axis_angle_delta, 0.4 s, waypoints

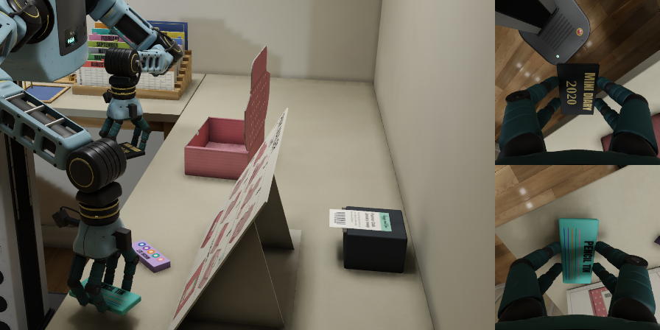R 364 -645 49, 0 0 -100, 37 93 0, 45, tips 19 -30 131, 19 32 131, -19 30 131, -19 -31 131. L 226 14 38, 0 0 -100, 70 72 0, 51, tips 19 34 131, 19 -33 131, -19 -33 131, -19 34 131. Base. Camera 658 -1532 655, -7 92 -39, 100 9 3

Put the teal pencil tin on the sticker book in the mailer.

right position: 1.1 16.2 4.7; rotation: 0.00 0.01 1.00 24.6; gripper: 3.0; thumb: 0.0 1.0 -0.2; index: 0.0 -1.5 -0.3; middle: 0.0 -1.8 -0.4; ring: 0.0 1.6 -0.3
left position: 0.0 0.1 0.0; rotation: -0.98 -0.21 0.04 0.1; gripper: 3.7; thumb: 0.0 -1.2 -0.2; index: 0.0 1.7 -0.3; middle: 0.0 1.4 -0.2; ring: 0.0 -1.4 -0.2
base: 0.0 0.0 0.0
